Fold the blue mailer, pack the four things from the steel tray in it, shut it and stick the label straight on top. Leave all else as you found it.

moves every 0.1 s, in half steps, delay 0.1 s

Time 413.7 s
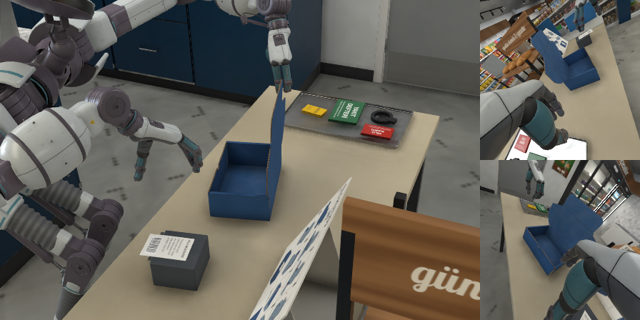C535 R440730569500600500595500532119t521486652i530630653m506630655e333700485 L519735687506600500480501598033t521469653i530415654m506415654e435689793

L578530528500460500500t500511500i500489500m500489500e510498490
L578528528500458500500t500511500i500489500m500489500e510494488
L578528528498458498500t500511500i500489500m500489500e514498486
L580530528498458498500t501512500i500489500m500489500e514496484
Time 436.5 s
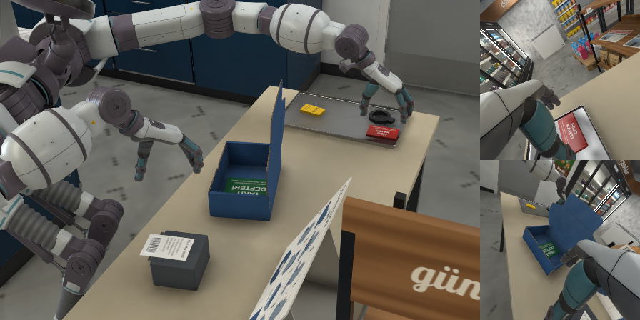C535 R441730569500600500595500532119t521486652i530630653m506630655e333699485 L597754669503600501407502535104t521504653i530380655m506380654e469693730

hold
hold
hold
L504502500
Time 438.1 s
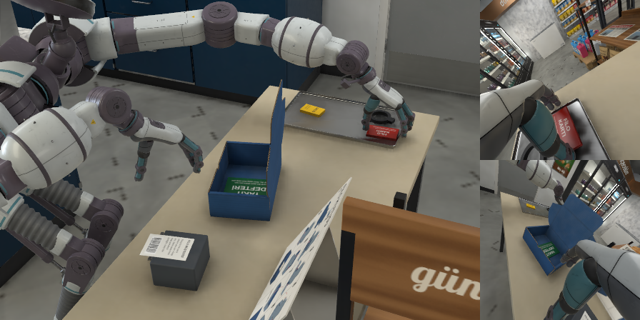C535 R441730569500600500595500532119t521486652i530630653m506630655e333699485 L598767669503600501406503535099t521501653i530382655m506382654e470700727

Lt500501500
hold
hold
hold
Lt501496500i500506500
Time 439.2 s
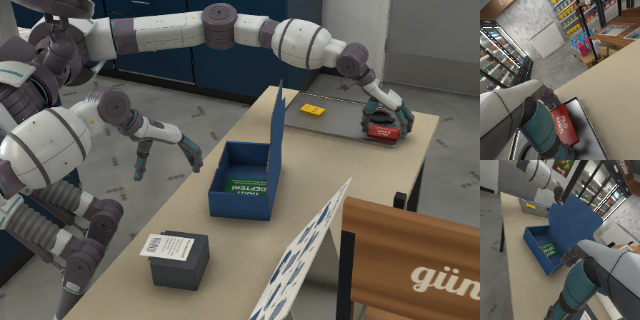C535 R440730569500600500595500532119t521486652i530630653m506630655e333699485 L598769669503600501406502535097t521500653i530383654m506380654e470702726

Lt501492501
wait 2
L500506502t501488501i500510501m500504500
L500502502t501487501
Li500511501
hold
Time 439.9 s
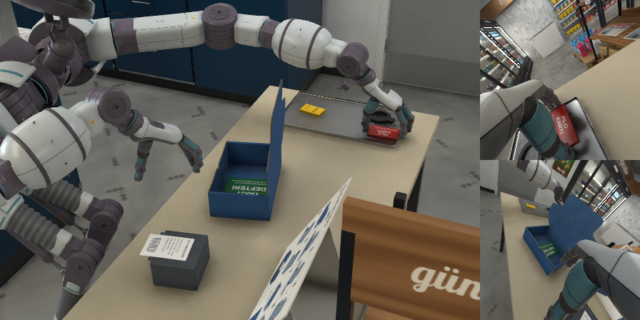C535 R441730569500600500595500532119t521486652i530630653m506630655e333699485 L598769669502600501406502535095t520499653i530384654m506381654e470702726

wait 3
Lt501494501i500505501m500502501
Lt500499500i500500501m500500501
Lt500501500i500499500m500499500
Lt500501500
Lt500501500i500500499m500499499
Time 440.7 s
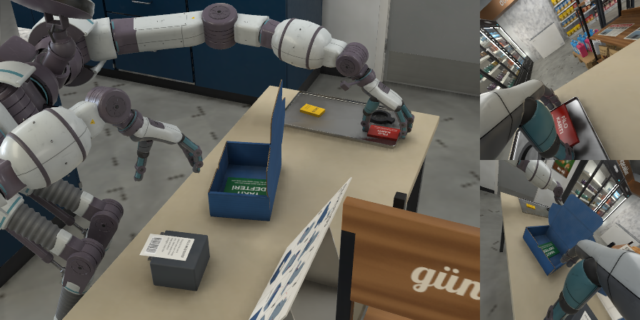C535 R440730569500600500595500532119t521486652i530630653m506630655e333699485 L598769669503600501407502535097t520500653i530383655m506381655e470702727

Lt500502500i500499500m500499500
L502490500m500498500
L502466500i500499500m500499500
L502444500t501502500i500499500m500501500
L500436502t501501500m500502500e498462502
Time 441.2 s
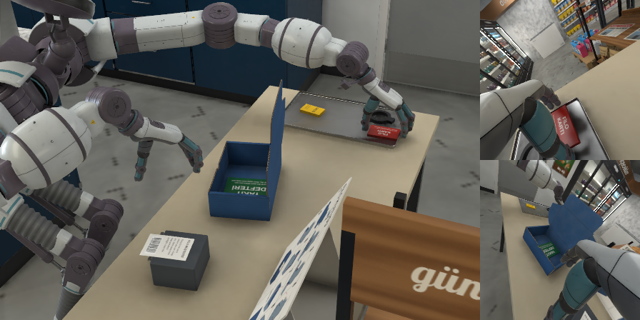C535 R441730569500600500595500532119t521486652i530630653m506630655e333699485 L599766669503600501407502535101t520502653i530381654m506379654e470700727

L498450500t501500500i500500501m500503500
L500472500i500501500m500502500
hold
hold
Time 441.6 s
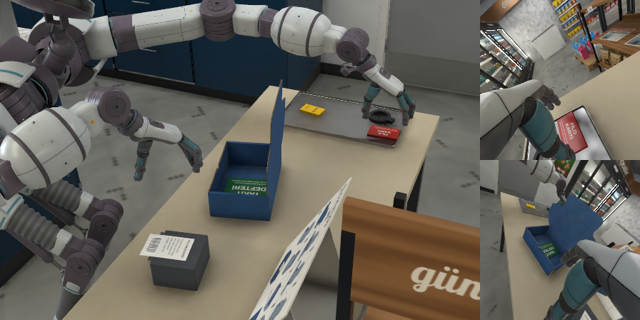C535 R440730569500600500595500532119t521486652i530630653m506630655e333699485 L598756669504600501407503535101t521502653i530381655m506381654e470695727

hold
hold
hold
hold
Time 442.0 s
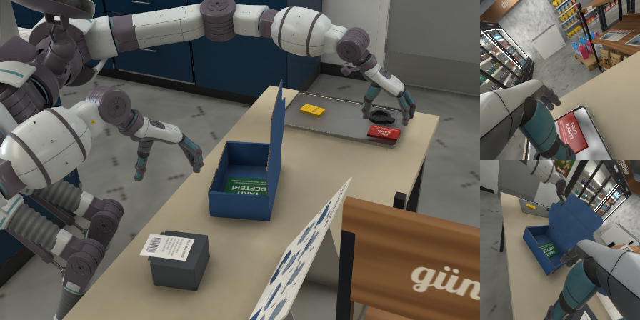C535 R441730569500600500595500532119t521486652i530630653m506630655e333699485 L598756669503600501407503535100t521502653i530382654m506382654e470695727

L498498500
hold
hold
hold
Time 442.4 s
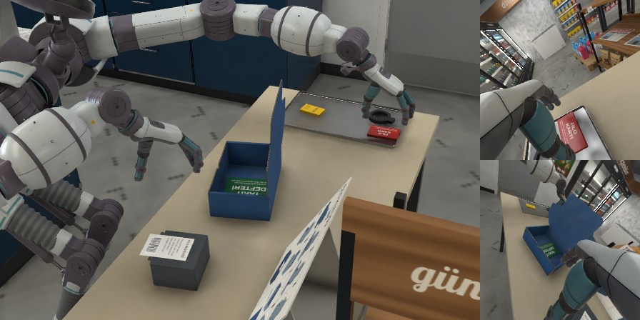C535 R441730569500600500595500532119t521486652i530630653m506630655e333699485 L598756669504600501407503535100t521502653i530382654m506382654e470694728

hold
L502536500500502500500
L504568502500504500500
L502580502
L502558502
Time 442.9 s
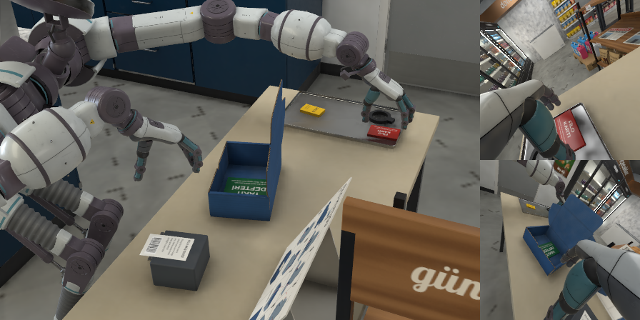C535 R440730569500600500595500532119t521486652i530630653m506630655e333699485 L598762669503600501407503537100t521502653i530382654m506382654e470699727

L500528500
hold
hold
hold
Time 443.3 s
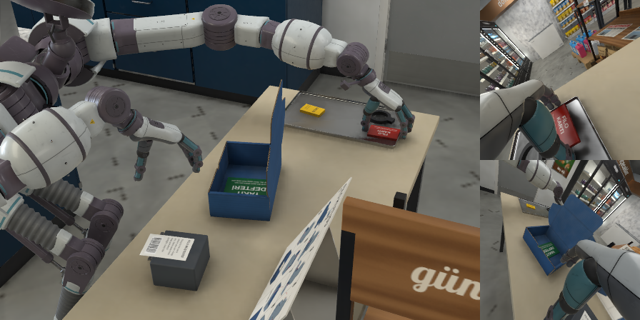C535 R440730569500600500595500532119t521486652i530630653m506630655e333699485 L598769669503600501407502537100t520502653i530382654m506381654e470703726

Lt501497500i500504500
Lt501493500i500507500
Lt501490500i500510500
L500508502500500498500t501487501i500501501
Lt501494501i499505501m500502500
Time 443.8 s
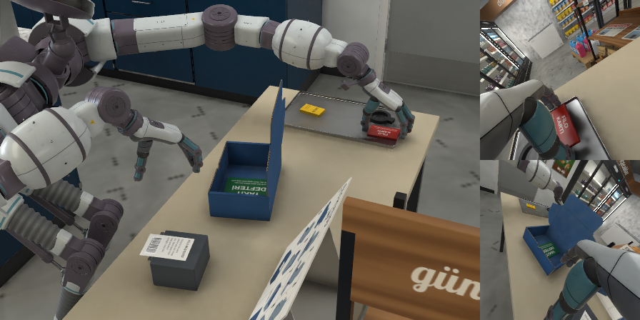C535 R440730569500600500595500532119t521486652i530630653m506630655e333699485 L598769669502600501407502537097t520501652i530384654m506381654e470703726

Lt501492501i499508501m500504500
hold
Lt501492501
Li500508501
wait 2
L502506502t501488501i500510501m500504500
L502504502t501487501i500511501
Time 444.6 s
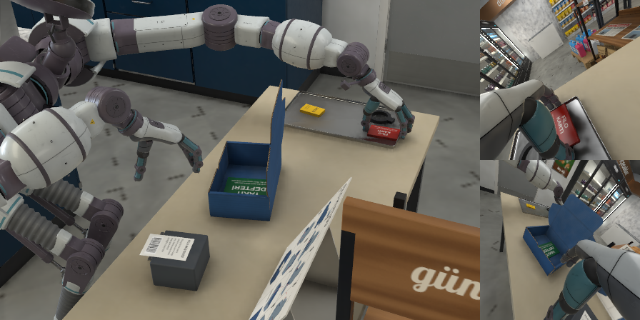C535 R440730569500600500595500532119t521486652i530630653m506630655e333699485 L598769669502600502407502537096t521500653i530384654m506382654e470702726

Lt501487501
hold
Lt501487501
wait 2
L500478500
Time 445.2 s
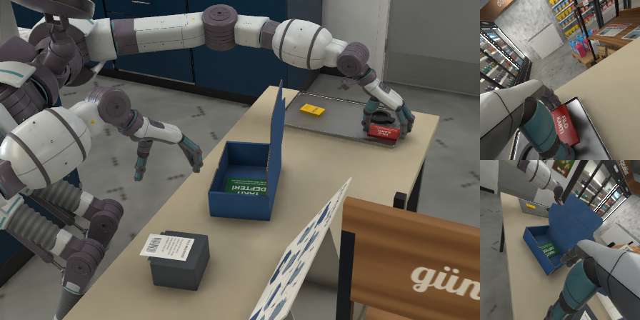C535 R440730569500600500595500532119t521486652i530630653m506630655e333699485 L599769669503600502407502537095t520499653i530385655m506383654e470703726

L498450502e498466512
L488418504500502498500t503488501e492446528
L470408508500506498500t502490500i499506500m500505500e488440550
L440420514500514500500t501492499i499506499m500506500e473438588
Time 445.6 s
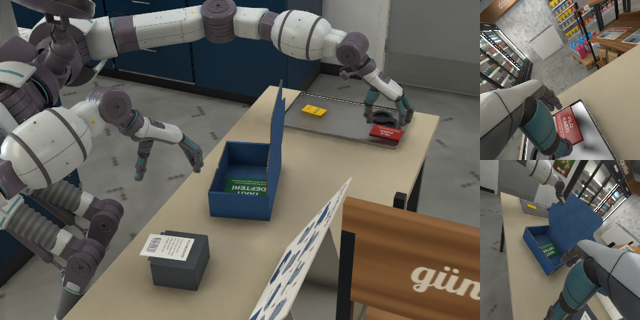C535 R441730569500600500595500532119t521486652i530630653m506630655e333699485 L597758670503600502408502538076t521487654i530395655m506386654e470697728

L434452518500514500500t500504499i500498499m500501500e473454590
L458482514t499504500i500499500m500502501e482482556
Lm500504500e496498514
hold
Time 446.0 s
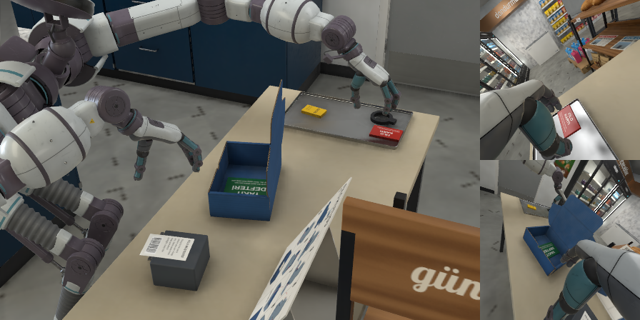C535 R440730570500600500595500532119t521486652i530630653m506630655e333699485 L587749673505600502411504544074t521487653i530396655m506390655e465687744

Lm500505500
Lt500498500m500501500
Lt501493500i500504500m500501500
L508504498t500504500i500496500m500498500
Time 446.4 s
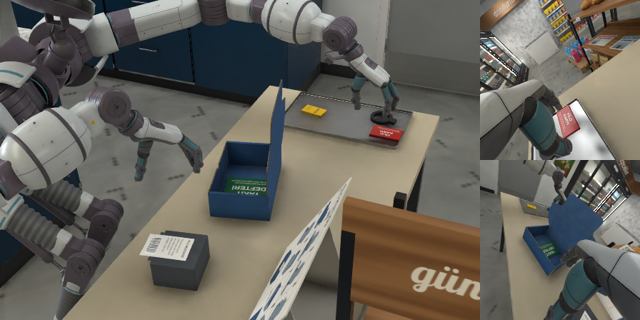C535 R441730569500600500595500532119t521486652i530630653m506630655e333699485 L587749672504600502410503545070t521486654i530397655m506395654e465688743

L528512490500498500500t500509500i500492500m500495500
L548522484500496500500t500514500i500488500m500491500
L558524482500496500500t500513500i500489500m500489500
L548522486500496500500
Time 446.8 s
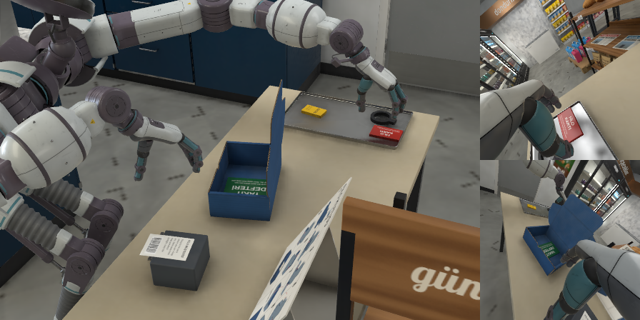C535 R441730569500600500595500532119t521486652i530630653m506630655e333699485 L594752670504600501410503543086t521495654i530388655m506388655e468691737

L528510492
hold
hold
hold
